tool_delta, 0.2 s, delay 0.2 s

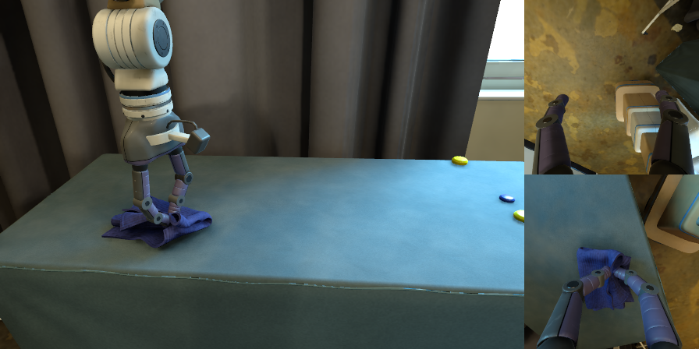R -140 274 450, 2 100 4, -55 4 -83, 0, tips 0 -8 147, 0 9 148. L -846 97 195, 0 100 0, 78 0 63, 126, tips 0 75 146, 0 -74 147. Camera 320, -1 44 90, 100 3 0

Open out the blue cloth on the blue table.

R500499495500500500499t500535475i500452462 L500500500500500500500
